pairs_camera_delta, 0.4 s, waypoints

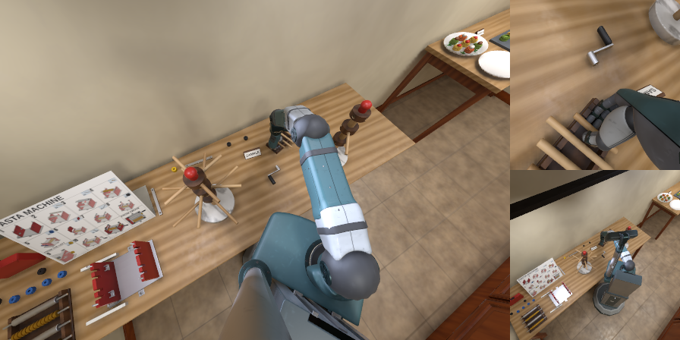R 141 -155 1029, 42 -5 91, -55 78 30, 16, tips 15 32 125, 24 62 126, 6 62 125. Base. Camera 1737, 0 -43 -90

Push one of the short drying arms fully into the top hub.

position x=+0 y=+0 z=+0 rotation rx=+0.1 ry=+0.1 rz=-0.1 grip=-16 thumb thumb_x=+0 thumb_y=+6 thumb_z=+0 index index_x=+0 index_y=-6 index_z=+0 middle middle_x=+1 middle_y=-5 middle_z=+0 | base forward=+0 left=+0 turn_left=+0.0
